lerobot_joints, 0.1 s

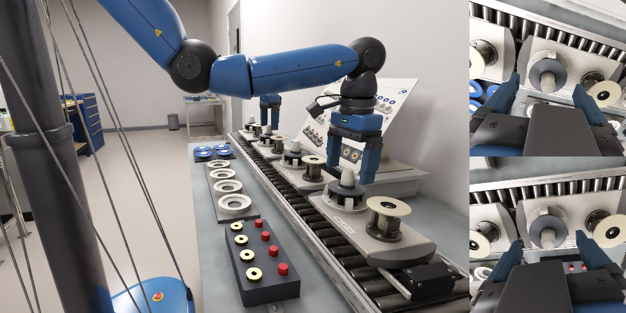R joints 12 33 65 0 -98 -17, 616 -328 120, -1 0 -100, 10 -100 0, 94. L joints -2 30 70 0 -100 8, 612 197 121, 0 0 -100, 10 -100 0, 94. Torso joints 845. Base. Camera 282 -776 322, 17 93 -31, 98 -19 -3
{"right_j1.pos": 11.8, "right_j2.pos": 33.1, "right_j3.pos": 64.6, "right_j4.pos": 0.1, "right_j5.pos": -98.0, "right_j6.pos": -17.3, "right_grip.pos": 100, "left_j1.pos": -2.0, "left_j2.pos": 30.0, "left_j3.pos": 69.9, "left_j4.pos": 0.1, "left_j5.pos": -100.1, "left_j6.pos": 7.5, "left_grip.pos": 100, "t1.pos": 845.0, "forward.pos": 0.0, "left.pos": 0.0, "turn_left.pos": 0.0}

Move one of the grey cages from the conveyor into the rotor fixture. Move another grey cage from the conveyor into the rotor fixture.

{"right_j1.pos": 11.9, "right_j2.pos": 33.0, "right_j3.pos": 61.4, "right_j4.pos": 0.1, "right_j5.pos": -94.6, "right_j6.pos": -17.4, "right_grip.pos": 100, "left_j1.pos": -2.1, "left_j2.pos": 29.7, "left_j3.pos": 67.0, "left_j4.pos": 0.1, "left_j5.pos": -96.7, "left_j6.pos": 7.6, "left_grip.pos": 100, "t1.pos": 845.0, "forward.pos": 0.1, "left.pos": 0.1, "turn_left.pos": 0.0}
